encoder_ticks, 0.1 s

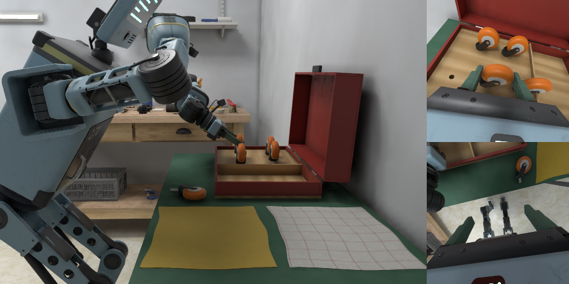R joints 130 25 -59 119 -64 115 -78, 352 -99 1073, 0 0 -100, 0 -100 0, 110. L joints 125 28 -105 117 29 -81 100, 590 81 898, 83 -2 -55, -2 -100 0, 63. Torso joints 343. Base. Camera 471 -1185 1150, 2 98 -19, 100 -2 0
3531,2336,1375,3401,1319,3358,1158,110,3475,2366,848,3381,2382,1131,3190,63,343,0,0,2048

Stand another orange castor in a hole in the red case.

3532,2336,1375,3402,1319,3358,1158,110,3467,2365,845,3379,2373,1132,3193,52,343,0,0,2048
